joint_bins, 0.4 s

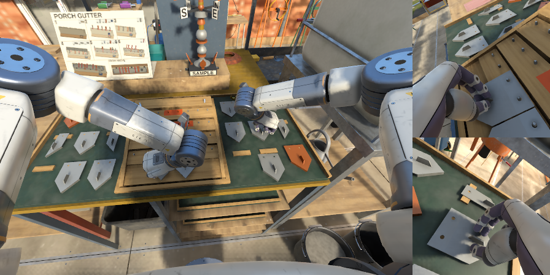R joints 100 30 -127 89 -108 89 -27, 597 -284 43, 14 -5 -99, 1 -100 5, 20, tips 15 29 124, 24 64 125, 6 64 125, -10 40 66, -22 39 60. L joints 102 12 -123 116 -98 101 18, 440 125 64, 30 6 -95, 2 -100 -6, 0, tips 15 -41 124, 24 -54 125, 7 -53 125, -10 -43 56, -22 -42 51. Torso joints 730. Base. Camera 128 -6 558, 65 -5 -76, -8 -100 0

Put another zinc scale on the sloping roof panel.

127 126 127 127 128 129 129 26 128 133 128 128 123 128 127 124 128 128 128 128 128 128 128 128 128 128 128 128 128 128 0 127 142 133 129 120 130 129 121 131 128 128 128 128 128 128 128 128 128 128
